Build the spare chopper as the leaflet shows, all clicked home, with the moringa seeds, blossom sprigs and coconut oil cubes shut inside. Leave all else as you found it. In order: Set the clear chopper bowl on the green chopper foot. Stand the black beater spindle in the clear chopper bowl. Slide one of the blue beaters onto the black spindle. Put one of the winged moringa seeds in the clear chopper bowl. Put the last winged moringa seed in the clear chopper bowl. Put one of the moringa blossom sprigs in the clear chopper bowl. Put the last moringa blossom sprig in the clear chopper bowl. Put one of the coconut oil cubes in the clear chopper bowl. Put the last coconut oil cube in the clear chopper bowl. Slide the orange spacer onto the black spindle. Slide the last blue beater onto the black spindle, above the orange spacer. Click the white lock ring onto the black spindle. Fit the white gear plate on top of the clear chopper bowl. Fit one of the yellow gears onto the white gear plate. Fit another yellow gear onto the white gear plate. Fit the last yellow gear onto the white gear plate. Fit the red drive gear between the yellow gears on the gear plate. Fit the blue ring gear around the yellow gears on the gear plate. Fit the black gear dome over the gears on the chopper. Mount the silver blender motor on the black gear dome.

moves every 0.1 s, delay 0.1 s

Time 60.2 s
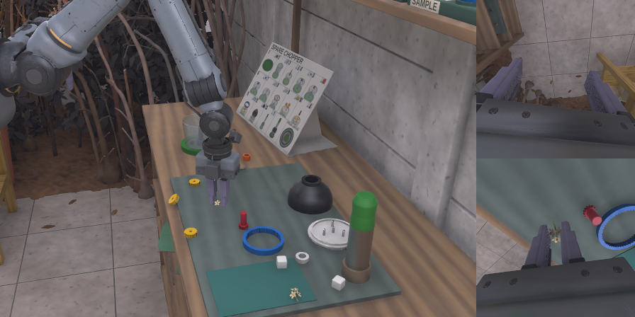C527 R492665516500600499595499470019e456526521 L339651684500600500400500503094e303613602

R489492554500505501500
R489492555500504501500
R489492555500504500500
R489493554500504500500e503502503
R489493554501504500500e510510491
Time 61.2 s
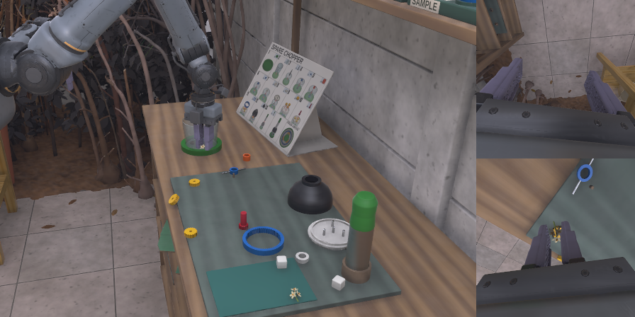C527 R479656577500600500589500454019e459529530 L339651684500600500400500503094e303613602

R489491555500504500500
R489493555501505500500
R489494555501505500500e495508538
R489495553500504500500
R490499548500503500500
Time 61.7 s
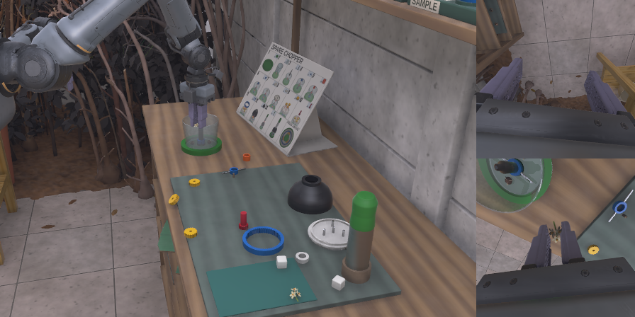C527 R473652607500600500584500446019e459534548 L339651684500600500400500503094e303613602

R492503540501503500500
R495507527501502500500
R497510514500501500500
R499508505
hold
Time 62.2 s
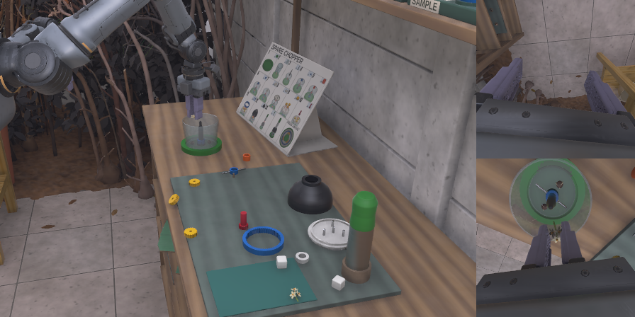C527 R469655625500600499582500442019e455539564 L339651684500600500400500503094e303613602

hold
hold
R500509500
R500518500
R499528500
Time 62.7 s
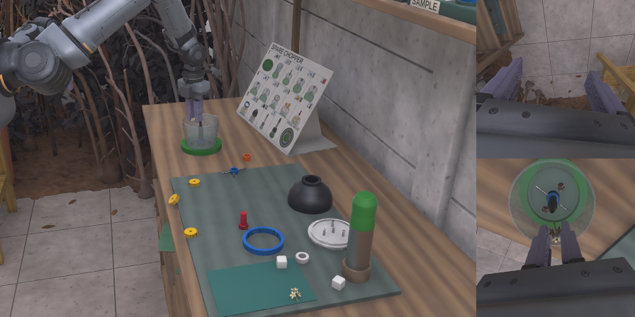C527 R469659625500600500582500442019e456542566 L339651684500600500400500503094e303613602

R500533500
R500531499
R500525500
R500518500
R500511500501500500507
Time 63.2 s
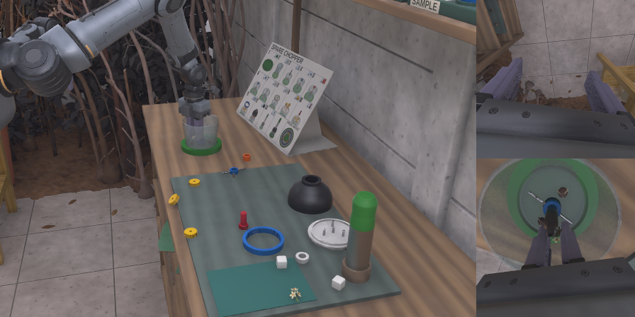C527 R469673625500600499582500442019e458549570 L339651684500600500400500503094e303613602

R500505500
R500502500500500500500
hold
hold
hold
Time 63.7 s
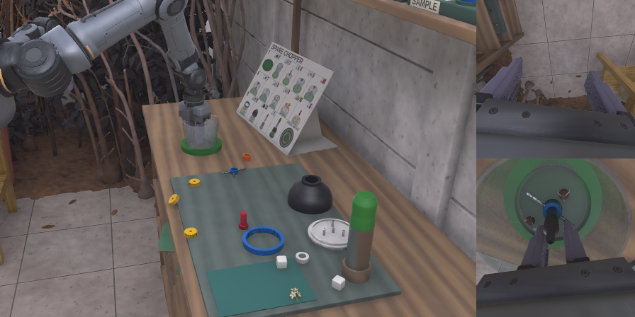C527 R469675625500600500582500442026e458551571 L339651684500600500400500503094e303613602

hold
hold
hold
hold
hold
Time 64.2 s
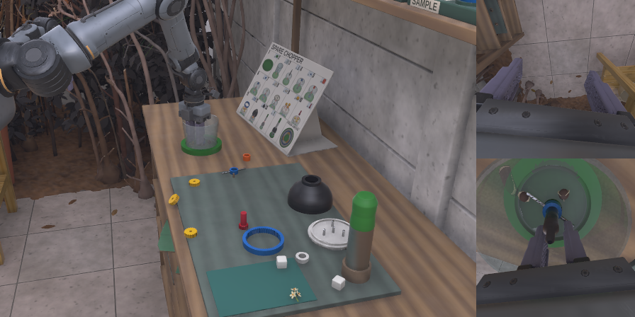C527 R469675625500600500582500442026e458551571 L339651684500600500400500503094e303613602

R500489500
R500477500
R500464501
R500457499500500500506
R502462495500499500500
